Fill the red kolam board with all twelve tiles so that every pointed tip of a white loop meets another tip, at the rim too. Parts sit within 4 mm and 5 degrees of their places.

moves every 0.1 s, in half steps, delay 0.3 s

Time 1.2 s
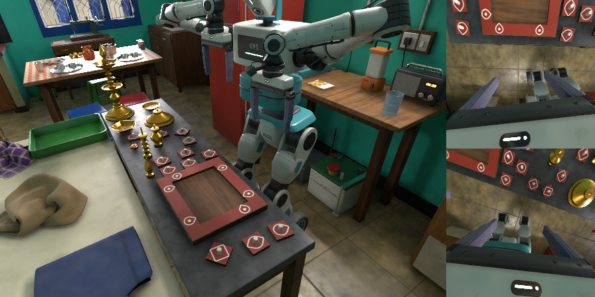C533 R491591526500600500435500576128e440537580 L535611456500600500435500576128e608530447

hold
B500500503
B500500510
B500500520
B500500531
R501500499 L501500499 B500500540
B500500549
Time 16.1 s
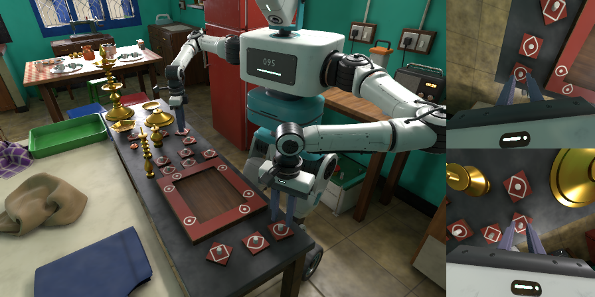C533 R445653531500600500506500600030e465569602 L535647382500600500416500555030e609574377

R500500500500500500478
hold
hold
hold
hold
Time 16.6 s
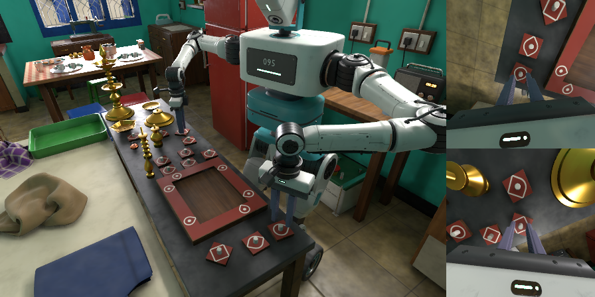C533 R445654531500600500506500600029e465569601 L535647382500600500416500555030e609574377

hold
R500496500
R500484500e504508502
R500468494500502500500
R502462470500508500500
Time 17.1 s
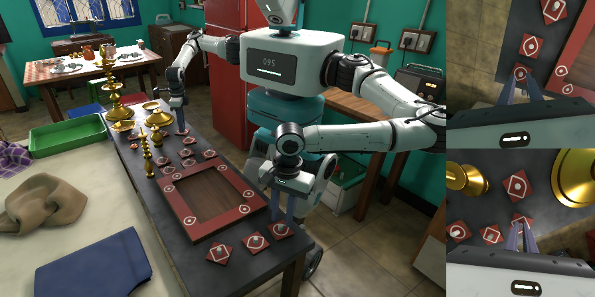C533 R445654531500600500506500600012e465569601 L535647382500600500416500555030e609574377

R508462444500514500500
R511472418500518500500
R513482406500520500500
R513490400500522500500
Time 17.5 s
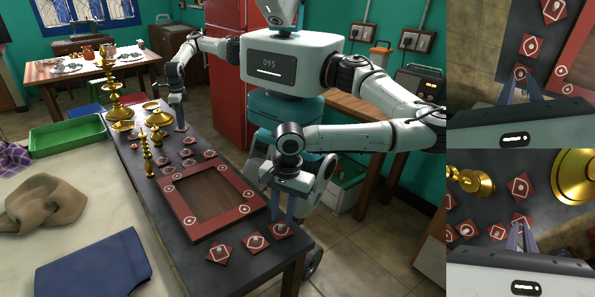C533 R445647527500600500510500599012e464570601 L535647382500600500416500555030e609574376

R512492399499522499500
R515494399499522499500
R515496399499522501500e451490395
R515498399499522501500e460488395
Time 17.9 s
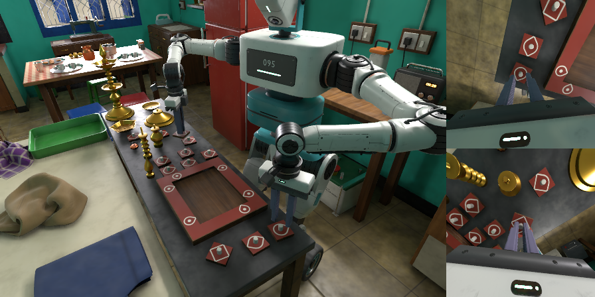C533 R448644506500600501525499597012e447569584 L535647382500600500416500555030e609574376

R514498397497522500500
R512496399497522500500
R513496400499522501500
R515496399500522500500
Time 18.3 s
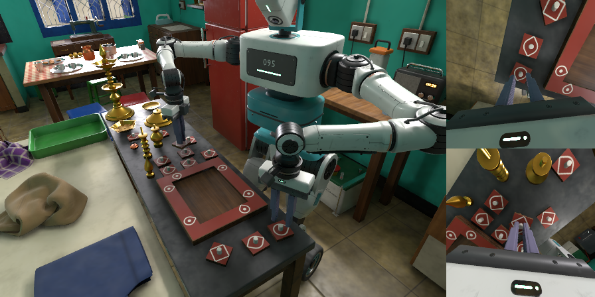C533 R451643482500600501543499590012e434567554 L535647382500600500416500555030e609574376

R514496397497522500500
R512498399497522500500e510494406
R512502401499520501500 Le500496500
R512504404499520501500
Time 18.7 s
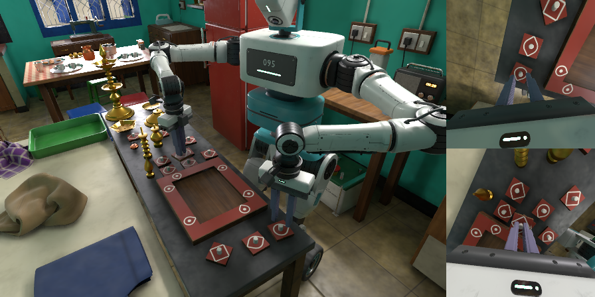C533 R454642459500600501558499582012e433567531 L535647382500600500416500555030e609574376

R513508411497520500500
R510516431497516500500
R506520454499510501500
R501518477499506501500
